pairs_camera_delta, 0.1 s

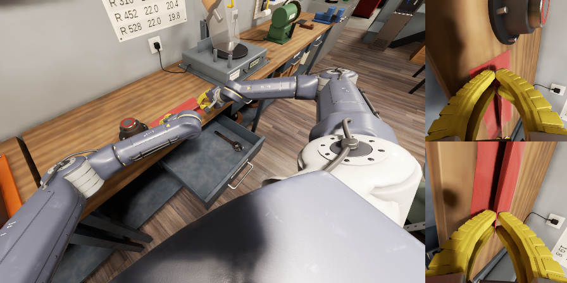R -60 -207 847, -63 2 78, -51 -77 -39, 1. L -221 -65 734, -58 -3 81, -46 -81 -37, 0. Camera 1477, 0 -61 -79

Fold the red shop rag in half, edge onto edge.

R: position x=+12 y=+15 z=+2 rotation rx=+0.1 ry=-0.2 rz=+0.1 grip=+1 | L: position x=+12 y=+16 z=+2 rotation rx=+0.3 ry=-0.3 rz=+0.3 grip=+1
